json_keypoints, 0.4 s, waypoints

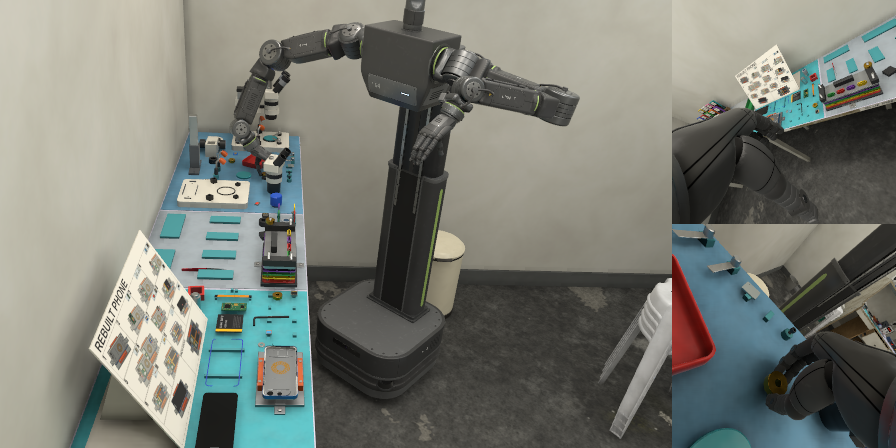R 248 -449 19, 6 6 -100, -71 70 0, 20, tips 13 22 104, 20 56 105, 5 53 105, -8 34 52, -18 33 47. L 387 322 387, 0 0 -100, -97 26 0, 81, tips 13 10 103, 18 -89 104, 3 -90 105, -11 -90 102, -24 -88 86. Base. Camera 1742 1116 1016, -68 -55 -48, -66 75 7
{"right": {"points": [240.9, -456.2, 138.9, 262.4, -462.9, 19.4, 234.2, -435.0, 19.4], "thumb": [12.6, 22.4, 104.2], "index": [19.5, 56.3, 105.2], "middle": [5.4, 53.0, 104.9], "ring": [-8.3, 33.7, 51.7], "little": [-17.7, 32.9, 46.7]}, "left": {"points": [386.9, 321.9, 507.0, 338.2, 334.9, 387.1, 435.4, 309.2, 386.9], "thumb": [12.6, 10.3, 103.3], "index": [17.7, -89.1, 104.2], "middle": [3.3, -89.6, 105.2], "ring": [-10.5, -90.1, 102.1], "little": [-23.6, -87.9, 85.7]}, "base": [0.0, 0.0, 0.000]}

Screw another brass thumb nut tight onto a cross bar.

{"right": {"points": [241.4, -455.8, 239.0, 257.1, -457.8, 119.4, 239.5, -440.1, 119.4], "thumb": [13.7, 34.7, 101.3], "index": [19.5, 49.5, 103.3], "middle": [5.4, 47.2, 102.9], "ring": [-8.2, 33.6, 48.5], "little": [-17.7, 33.9, 44.1]}, "left": {"points": [386.2, 322.2, 506.7, 337.9, 335.2, 386.6, 435.2, 309.7, 386.9]}, "base": [-0.1, -0.2, 0.000]}
